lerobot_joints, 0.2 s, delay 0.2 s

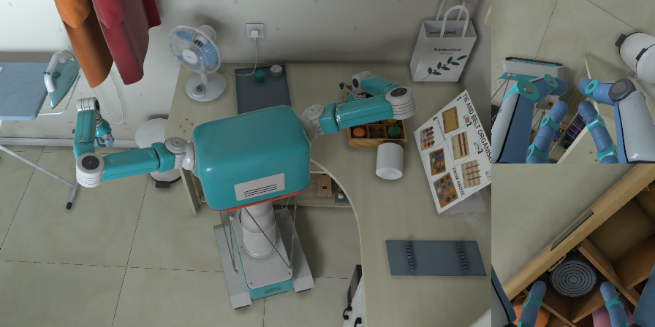R joints 78 134 -99 132 -79 57 -65, 239 -520 67, 10 6 -99, -27 -96 -8, 126, tips 0 -105 99, 104 0 100, 0 52 124, -52 0 125. L joints 91 127 -82 114 -70 92 60, 277 558 198, -1 1 -100, 60 80 0, 20, tips 0 17 123, 17 0 123, 0 -17 123, -17 0 123. Torso joints 321. Base. Camera -1008 176 1621, 58 -9 -81, -24 -97 -7
{"right_j1.pos": 78.1, "right_j2.pos": 133.6, "right_j3.pos": -98.5, "right_j4.pos": 131.5, "right_j5.pos": -79.5, "right_j6.pos": 57.2, "right_j7.pos": -65.0, "right_grip.pos": 100, "right_thumb_x.pos": 0.0, "right_thumb_y.pos": -105.0, "right_thumb_z.pos": 98.9, "right_index_x.pos": 104.0, "right_index_y.pos": 0.0, "right_index_z.pos": 100.3, "right_middle_x.pos": 0.0, "right_middle_y.pos": 52.3, "right_middle_z.pos": 124.5, "right_ring_x.pos": -51.8, "right_ring_y.pos": 0.0, "right_ring_z.pos": 125.2, "left_j1.pos": 91.3, "left_j2.pos": 126.6, "left_j3.pos": -82.2, "left_j4.pos": 114.3, "left_j5.pos": -70.3, "left_j6.pos": 92.3, "left_j7.pos": 60.3, "left_grip.pos": 16, "left_thumb_x.pos": 0.0, "left_thumb_y.pos": 16.6, "left_thumb_z.pos": 123.2, "left_index_x.pos": 16.7, "left_index_y.pos": 0.0, "left_index_z.pos": 123.1, "left_middle_x.pos": 0.0, "left_middle_y.pos": -16.6, "left_middle_z.pos": 122.8, "left_ring_x.pos": -16.7, "left_ring_y.pos": 0.0, "left_ring_z.pos": 123.3, "t1.pos": 320.5, "forward.pos": 0.0, "left.pos": 0.0, "turn_left.pos": 0.0}

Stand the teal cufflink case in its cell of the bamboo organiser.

{"right_j1.pos": 80.7, "right_j2.pos": 123.9, "right_j3.pos": -89.2, "right_j4.pos": 131.9, "right_j5.pos": -77.3, "right_j6.pos": 64.4, "right_j7.pos": -61.9, "right_grip.pos": 100, "right_thumb_x.pos": 0.0, "right_thumb_y.pos": -105.3, "right_thumb_z.pos": 98.8, "right_index_x.pos": 105.2, "right_index_y.pos": 0.0, "right_index_z.pos": 98.9, "right_middle_x.pos": 0.0, "right_middle_y.pos": 49.5, "right_middle_z.pos": 123.5, "right_ring_x.pos": -50.2, "right_ring_y.pos": 0.0, "right_ring_z.pos": 123.7, "left_j1.pos": 91.3, "left_j2.pos": 126.6, "left_j3.pos": -82.2, "left_j4.pos": 114.3, "left_j5.pos": -70.3, "left_j6.pos": 92.3, "left_j7.pos": 60.3, "left_grip.pos": 16, "left_thumb_x.pos": 0.0, "left_thumb_y.pos": 16.6, "left_thumb_z.pos": 123.3, "left_index_x.pos": 16.6, "left_index_y.pos": 0.0, "left_index_z.pos": 123.2, "left_middle_x.pos": 0.0, "left_middle_y.pos": -16.5, "left_middle_z.pos": 122.9, "left_ring_x.pos": -16.1, "left_ring_y.pos": 0.0, "left_ring_z.pos": 123.4, "t1.pos": 320.5, "forward.pos": 0.0, "left.pos": 0.0, "turn_left.pos": 0.0}
